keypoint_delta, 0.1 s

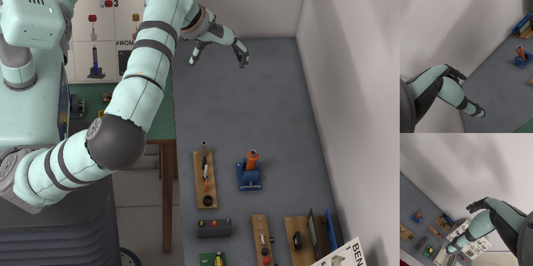R 76 922 880, 0 100 0, 100 0 8, 81, tips 13 -10 103, 18 89 104, 3 90 105. L 62 1225 1258, 1 100 0, -100 1 -7, 53, tips 13 6 104, 13 -82 106, 5 -36 62. Base. Camera 1561, 4 80 60, 100 -4 0

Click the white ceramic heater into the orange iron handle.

R500500499 L501512475516501503485501500t500487489i500510489m500500500 B500500500
